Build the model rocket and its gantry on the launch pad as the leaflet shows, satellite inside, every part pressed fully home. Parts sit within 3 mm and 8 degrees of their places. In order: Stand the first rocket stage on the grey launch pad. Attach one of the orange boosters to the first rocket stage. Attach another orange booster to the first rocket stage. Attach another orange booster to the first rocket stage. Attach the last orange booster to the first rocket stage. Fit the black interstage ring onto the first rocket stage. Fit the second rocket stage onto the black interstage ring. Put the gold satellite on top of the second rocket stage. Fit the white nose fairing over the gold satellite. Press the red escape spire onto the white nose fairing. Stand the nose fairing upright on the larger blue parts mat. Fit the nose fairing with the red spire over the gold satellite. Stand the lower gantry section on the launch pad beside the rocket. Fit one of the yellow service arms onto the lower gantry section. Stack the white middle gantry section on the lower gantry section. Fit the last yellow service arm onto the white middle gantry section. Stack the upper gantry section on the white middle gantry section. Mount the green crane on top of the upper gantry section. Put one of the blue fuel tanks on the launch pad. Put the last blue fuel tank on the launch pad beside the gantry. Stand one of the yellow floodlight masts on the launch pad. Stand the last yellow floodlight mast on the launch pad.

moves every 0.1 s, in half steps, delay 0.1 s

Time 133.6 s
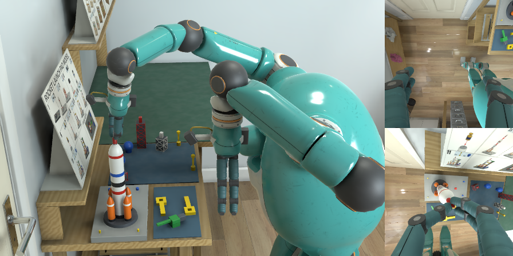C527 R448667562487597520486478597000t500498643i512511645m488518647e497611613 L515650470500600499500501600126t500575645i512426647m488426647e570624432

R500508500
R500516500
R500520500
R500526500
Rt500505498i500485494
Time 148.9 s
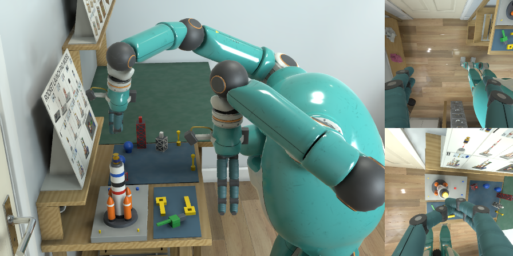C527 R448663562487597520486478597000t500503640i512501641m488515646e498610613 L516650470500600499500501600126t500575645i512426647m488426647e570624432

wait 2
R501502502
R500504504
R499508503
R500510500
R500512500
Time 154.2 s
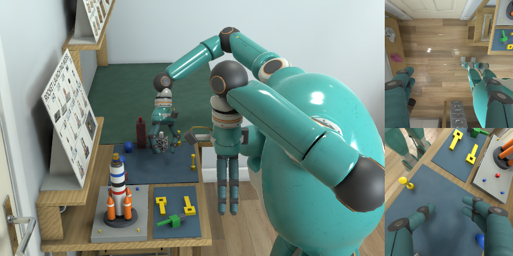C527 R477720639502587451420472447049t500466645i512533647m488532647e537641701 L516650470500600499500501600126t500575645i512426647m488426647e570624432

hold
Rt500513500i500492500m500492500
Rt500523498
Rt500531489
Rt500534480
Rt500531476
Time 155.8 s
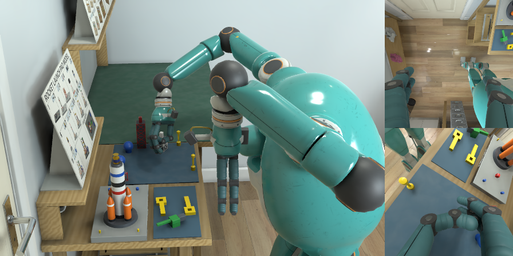C527 R477720639502587450420472447000t500527602i512521647m488520647e537641701 L516650470500600499500501600126t500575645i512426647m488426647e570624432

Rm500479490
Rm500486494
Rt500501501
hold
Rt500502502
hold
Rt500502503
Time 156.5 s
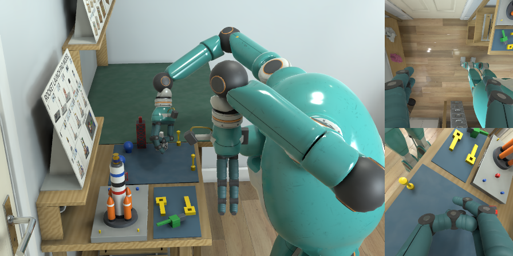C527 R477720639502587450420472447000t500526602i512515647m488500639e537641701 L516650470500600499500501600126t500575645i512426647m488426647e570624432

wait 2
R489502496496508500500t500501503
R478502490491516500500
R469504485486524497500
R465504480483530496500
R463504479483532496500
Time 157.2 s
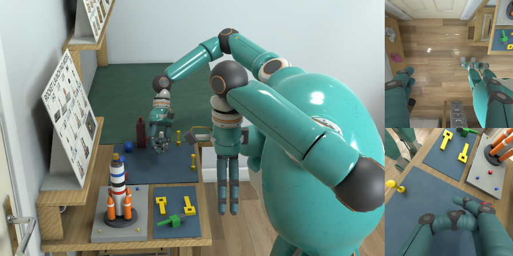C527 R473720637497584445414470458000t500527602i512515647m488500639e536642701 L516650470500600499500501600126t500575645i512426647m488426647e570624432

R462502477483532496500
R462504477481530495500
R461504480481530495500
R461504480481530495500
R463504479480530494500
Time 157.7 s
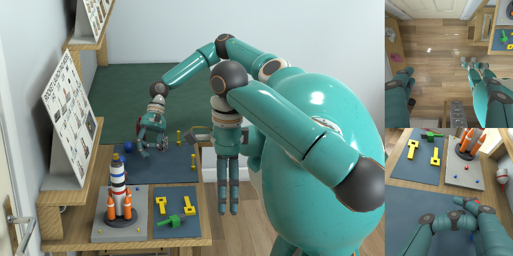C527 R462721631484574435405470489000t500527602i512515647m488500639e533647700 L515650470500600499500501600126t500575645i512426647m488426647e570624432

R463504479479528492500
R463502479479528492500
R463502479477528492500
R463504479476528491500
R463504479476526491500e492542491
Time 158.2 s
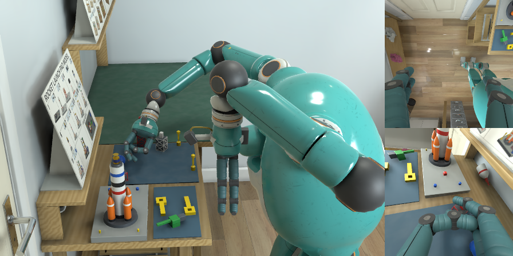C527 R452722625471562428404479520000t500527602i512515647m488500639e529654698 L515650470500600499500501600126t500575645i512426647m488426647e570624432

R463502479476524489500e493548490
R463504479475522487500e493550488
R462506477475522487500e491552484
R462502477475520487500e492554482
R461502475473520488500e490556478
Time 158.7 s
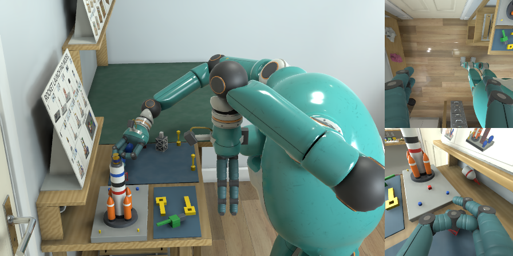C527 R441723618461549422410497544000t500527603i512515647m488500639e527666695 L515650470500600499500501600126t500575645i512426647m488426647e570624432

R458510474470518487500e485564471
R454508474470514487500e481566462
R457508477476508491500e482562458
R463508481483504496500e485552461
R480508489491502500500
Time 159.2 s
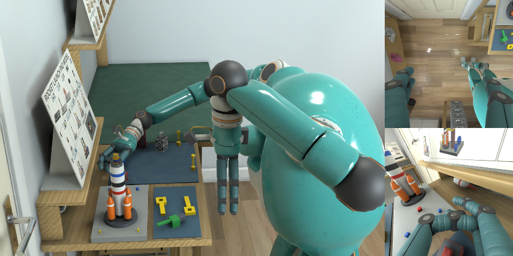C527 R430723612455534417418520553000t500527602i512515647m488500639e523682686 L515650470500600499500501600126t500575645i512426647m488426647e570624432

hold
hold
hold
R489504496499498503500
R480510494499494507500
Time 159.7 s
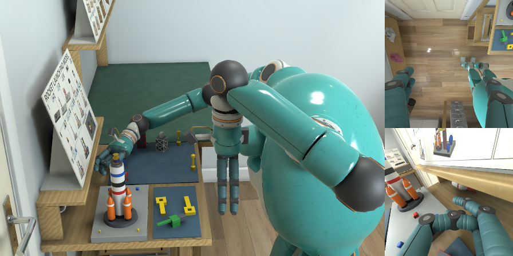C527 R427724610455531417418522553000t500527602i512515647m488500639e522686683 L516650470500600499500501600126t500575645i512426647m488426647e570624432

R474514491501492513500e484534457
R473516494505492517500e483532455
R477518497510490522500e481520462
R480516500513490525500e481510471
R483514501515492524500e483504477
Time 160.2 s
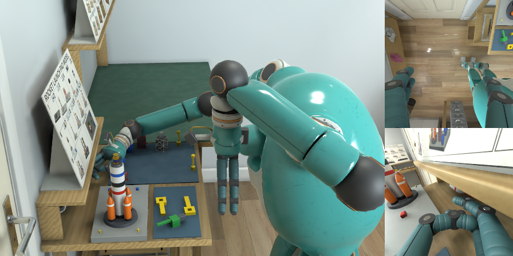C527 R421728609457528414412510547000t500527603i512515647m488500639e517692673 L516650470500600499500501600126t500575645i512426647m488426647e570624432

R484510503515492524500e485500480
R488512503515490524500
R489514505517490523500
R488510503517492523500
R490510502517492523500
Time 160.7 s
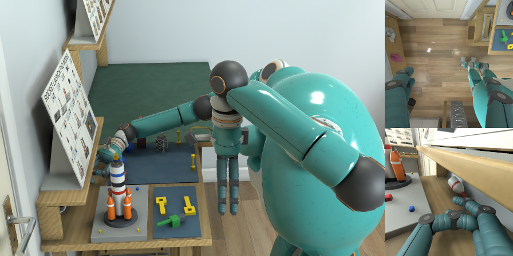C527 R417731609458530414409483538000t500527603i512515647m488500639e513693667 L515650470500600499500501600126t500575645i512426647m488426647e570624432

R490512498517492523500
R487512495517492523500
R484510494517492523500
R485508491517494523500
R483506486516496526500
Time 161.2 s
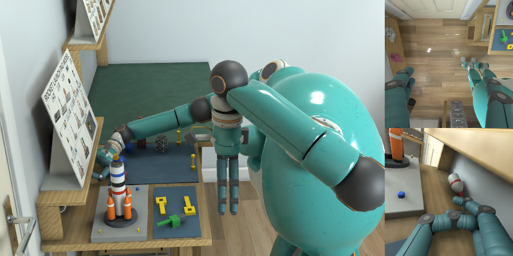C527 R414734609458533416413458527000t500527602i512515647m488500639e510693663 L516650470500600499500501600126t500575645i512426647m488426647e570624432

R482504479514498527500
R481500471514500527500
R479498468513502525500
R478496468511506526500
R477494473510508528500
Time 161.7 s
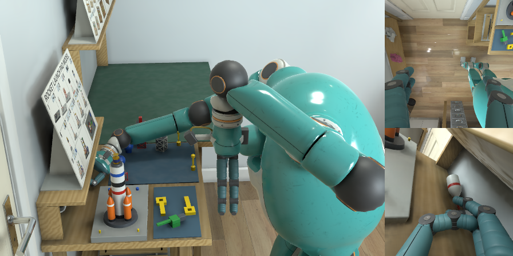C527 R409735602451533419426435519000t500527603i512515647m488500639e509695658 L516650470500600499500501600126t500575645i512426647m488426647e570624432

R480496478509508526500
R477494482509508526500
R475494478510508524500
R475498478511510519500
R479498481506510513500
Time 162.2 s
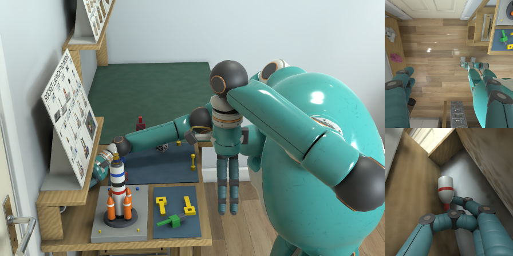C527 R402733596438526426446418517000t500527603i512515647m488500639e510699653 L516650470500600499500501600126t500575645i512426647m488426647e570624432

R483500486503508507500
hold
R498500496501502502500
R500500500
hold
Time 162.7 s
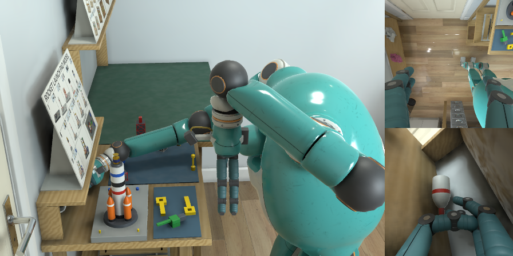C527 R399733593432524431453414517000t500527602i512515647m488500639e509701649 L515650470500600499500501600126t500575645i512426647m488426647e570624432

hold
R491502495500504496500
R485504491499508494500
R485504491500510491500
R491508495502508490500
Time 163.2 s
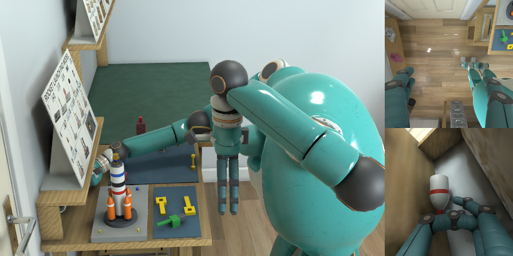C527 R397734592430526433451415519000t500527602i512515647m488500639e508700647 L516650470500600499500501600126t500575645i512426647m488426647e570624432

R496506500501506493500e491484508
R498510501501506493500
R500508500502504495500
Rm500493497
R503502501501498497500m500488494
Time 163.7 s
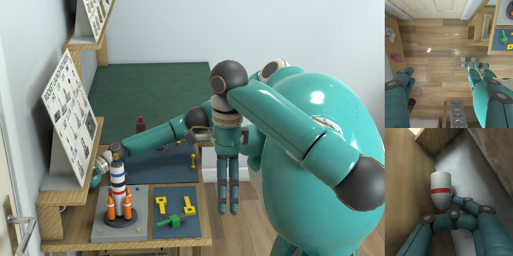C527 R396736592429531437446418520000t500527603i512515647m488500639e506696649 L516650470500600499500501600126t500575645i512426647m488426647e570624432

R504500500m500483490
R509500500499498498500m500482489
R514502503498496496500m500482488
R516502506498494496500m500483488
R518502505498494496500
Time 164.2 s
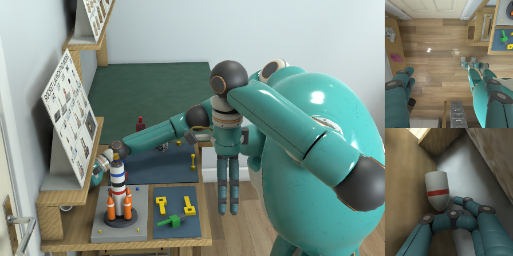C527 R398735592431533435444419519000t500526603i512515647m488496636e507696651 L516650470500600499500501600126t500575645i512426647m488426647e570624432

R518504507500494496500m500484490
R519504509499494494500m500484491
R518506512499494494500m500485493
R516506513498492496500t500502499
R514504512498492501500
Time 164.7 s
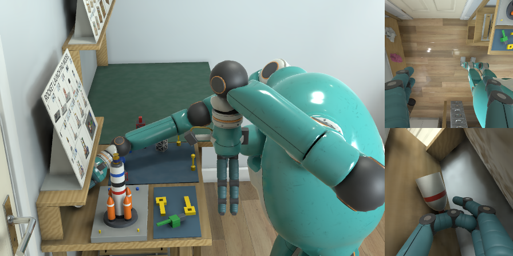C527 R402734595436535432441421516000t500526603i512515647m488497637e508695656 L516650470500600499500501600126t500575645i512426647m488426647e570624432

R513500510499490503500t500501499m500483490
R509494507498490505500t500502499m500483488
R505486507495494509500m500492495
R503492503496496506500t500503500m500498499
Rt500503501m500500501
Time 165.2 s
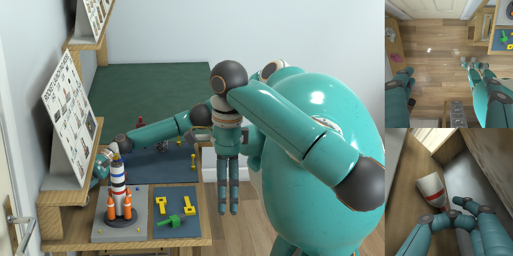C527 R405733597439530427443419514000t500525603i512515647m488494635e510697658 L516650470500600499500501600126t500575645i512426647m488426647e570624432

Rt500503502m500499500
Rm500498499
Rt500502499
R499500498499500503500t500501498
R495500489501498506500t500501499
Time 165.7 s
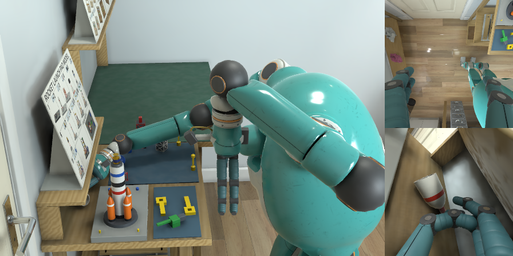C527 R404733597439529426444419514000t500526603i512515647m488499638e510697657 L516650470500600499500501600126t500575645i512426647m488426647e570624432

R489502481502496510500
R485500480502494510500t500501500
R485502485504494509500t500501501
R491504493507496506500
R496508495509496505500t500502502
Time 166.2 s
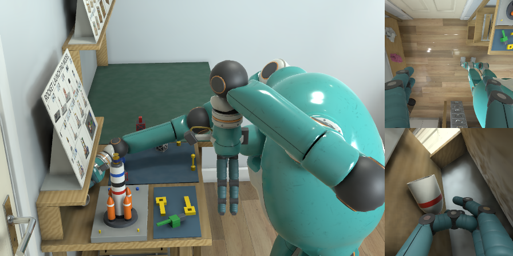C527 R401733593440526424450414510000t500526602i512515647m488499638e508698650 L515650470500600499500501600126t500575645i512426647m488426647e570624432

R499510498509496505500t500502503
R502510499507494506500
R500506500507494506500t500501503
R500502500507494506500
R503500501507494506500
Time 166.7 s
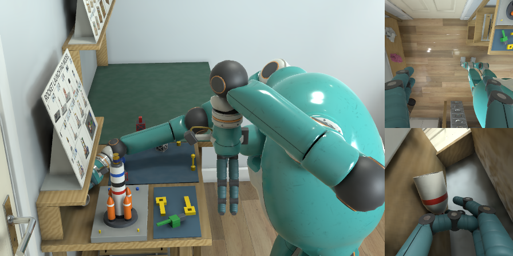C527 R401735592443528423454411501000t500528602i512516647m488499638e506697648 L516650470500600499500501600126t500575645i512426647m488426647e570624432

R504502505509494507500
R505500507509494507500
R507500510508492508500
R507500512506492508500
R506500515506492508500
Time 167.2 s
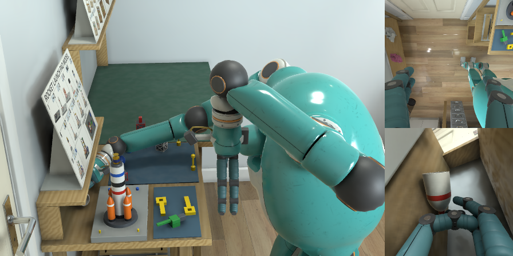C527 R403735594446530422461408492000t500527603i512516647m488499638e506696649 L516650470500600499500501600126t500575645i512426647m488426647e570624432

R506500515508490509500
R505500517508490509500
R505498517506494508500
R505496517503498507500
R506496519503498507500
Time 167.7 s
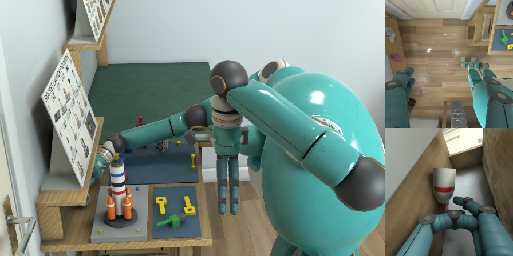C527 R404735598449531420469406484000t500527603i512515647m488499638e506695650 L515650470500600499500501600126t500575645i512426647m488426647e570624432

R507496521501498506500
R506500519
R505502515
R502500510
hold
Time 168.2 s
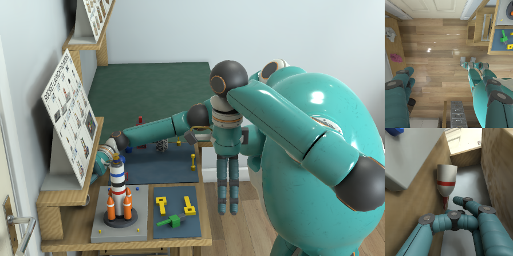C527 R406734603448529420473405483000t500527603i512515647m488499638e508696654 L516650470500600499500501600126t500575645i512426647m488426647e570624432

hold
hold
R497500484496504495500
R495500469492508491500
R495498463491508489500
R492496466493508490500
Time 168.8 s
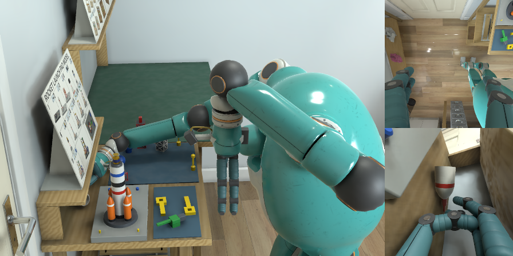C527 R405734600447529420469406487000t500527602i512515647m488499638e508697653 L516650470500600499500501600126t500575645i512426647m488426647e570624432

R487496471493508490500
R485498476491508489500
R488502483490508487500
R492506491492508486500
R497508497494506485500
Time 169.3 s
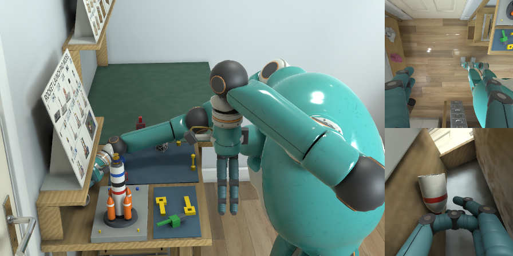C527 R402734593444528422458409497000t500527603i512516647m488499638e506697648 L515650470500600499500501600126t500575645i512426647m488426647e570624432

R497506499494506485500
R498506501494506487500
R500504500495504489500
R500502500
Rm500490495
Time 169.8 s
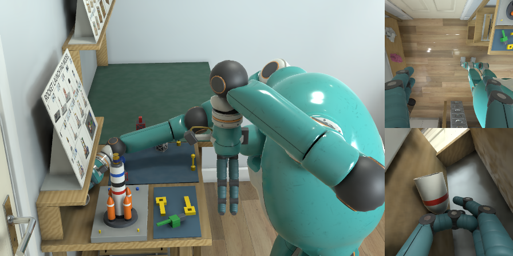C527 R402735592444531423447415504000t500527603i512515647m488499638e506696648 L516650470500600499500501600126t500575645i512426647m488426647e570624432

Rm500486493
Rm500483491
Rm500483490
R503502501500498500500m500483489
R504502505501496502500m500483488
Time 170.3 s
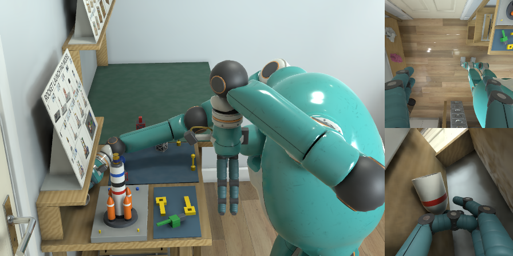C527 R402735592444531423447415504000t500526603i512515647m488497637e505696647 L516650470500600499500501600126t500575645i512426647m488426647e570624432

R506502508504494505500m500483487e500496511
R509504511508492508500t500502502m500483488e501496513
R509504511508490509500e501498508
R507504512508490509500m500485492e500498504
R507506512507492510500t500502499m500486493e499498503
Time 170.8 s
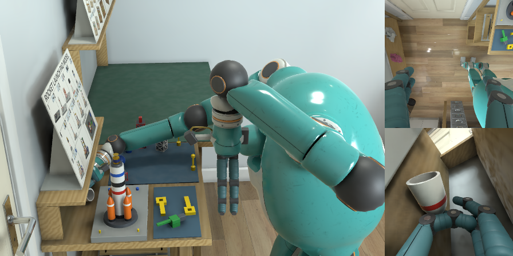C527 R403735594447531421453412496000t500526603i512515647m488495635e505695649 L516650470500600499500501600126t500575645i512426647m488426647e570624432

R506504513506492508500t500501499m500486495e498496501
R503504512505494507500
R503504512504494505500
R505502515508496509500t500503500m500485491
R503500518511496515500t500503501m500485489
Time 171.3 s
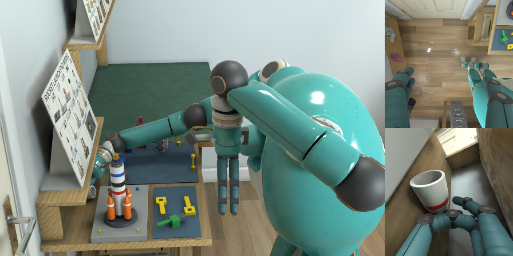C527 R404735597450532419460409489000t500525603i512515647m488495638e505694650 L516650470500600499500501600126t500575645i512426647m488426647e570624432

R504498520507498512500m500486488
R504496520501500506500t500503502m500487489
R504498520499500503500m500489489
R503500518t500503499m500496497
R503502512t500502498m500500501
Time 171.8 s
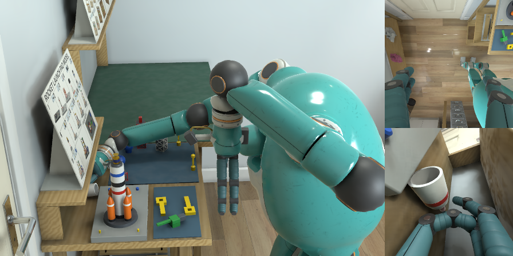C527 R405734603449531420467407486000t500525603i512515647m488493633e507695654 L516650470500600499500501600126t500575645i512426647m488426647e570624432

Rt500502499m500501503
R500500500
Rt500502501
R501498502
R511496515504506505500t500501502m500497499
R523494527509510511500
